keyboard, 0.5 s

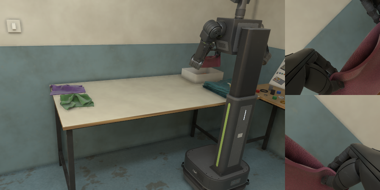R 732 418 2260, -15 94 30, -42 -34 84, 6, tips 16 23 105, 19 41 105, 6 42 107, -11 39 103, -23 40 92. L 580 419 2184, -5 93 35, 14 36 -92, 5, tips 17 -24 105, 19 -42 105, 2 -40 106, -11 -39 102, -23 -39 92. Base. Camera 658, 2 36 93, 100 -6 0

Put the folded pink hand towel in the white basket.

R> f47 x6 L> f47 x5
